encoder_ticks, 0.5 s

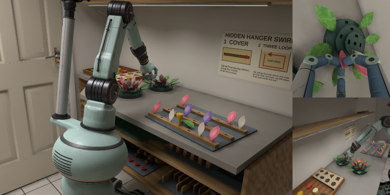R joints -18 10 113 -50 23 130, 525 104 73, 55 -9 -83, 26 -93 28, 4, tips 0 -10 132, 10 5 133, -8 4 132. Torso joints 167. Base. Camera -830 -818 499, 77 55 -32, 59 -81 2
1843,2160,3332,1477,2314,3522,4,0,-10,132,10,5,133,-8,4,132,167,0,0,2048

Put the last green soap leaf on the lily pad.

1844,2161,3330,1480,2315,3518,11,0,-14,132,13,6,133,-11,6,132,167,0,0,2048
